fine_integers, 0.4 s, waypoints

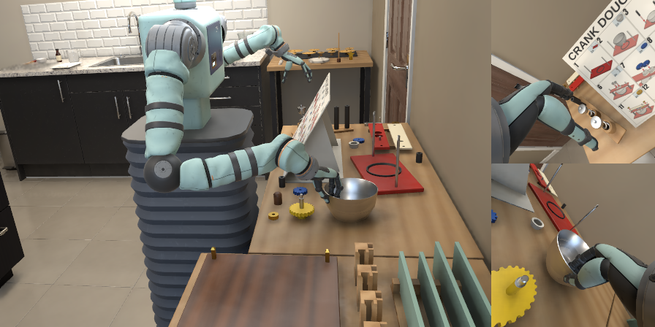R 385 -233 65, 14 9 -99, 86 49 17, 0, tips 12 35 104, 19 44 105, 5 46 104. L 282 478 230, 0 0 -100, -100 0 0, 81, tips 13 10 103, 18 -89 104, 3 -89 105. Base. Camera 355 -1337 605, -15 92 -36, 99 13 -7
38483,-23278,6462,15324,26432,2243,0,1210,3489,10397,1945,4419,10512,493,4618,10435,28161,47813,23049,22190,-22209,10,8060,1268,1025,10334,1784,-8896,10429,338,-8945,10527,0,0,0

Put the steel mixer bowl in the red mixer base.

38525,-23235,7314,15034,25948,3299,0,1554,5408,9445,1745,3319,10112,433,3792,10004,28174,47824,23039,22184,-22203,21,8060,1268,1025,10334,1784,-8896,10429,338,-8945,10527,-3,13,1
